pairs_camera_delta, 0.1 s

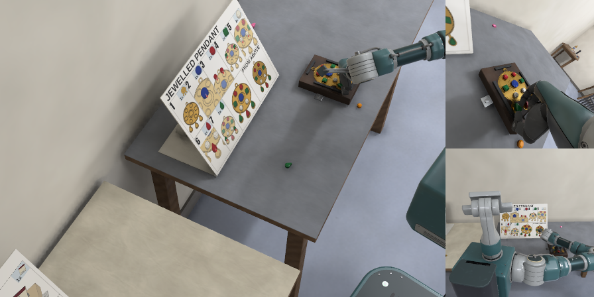R 363 -184 1878, 4 58 81, -1 -81 58, 4, tips 18 33 106, 19 59 109, 6 45 63, -10 43 56, -22 42 50. Base. Camera 1471, -3 -58 -81

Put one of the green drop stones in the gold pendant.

position x=-1 y=-3 z=-3 grip=+2 thumb thumb_x=+0 thumb_y=-2 thumb_z=+0 index index_x=+0 index_y=+2 index_z=-1 middle middle_x=+0 middle_y=+0 middle_z=+0 ring ring_x=+0 ring_y=-1 ring_z=+0 little little_x=+1 little_y=+0 little_z=+0 | base forward=+0 left=+0 turn_left=+0.0
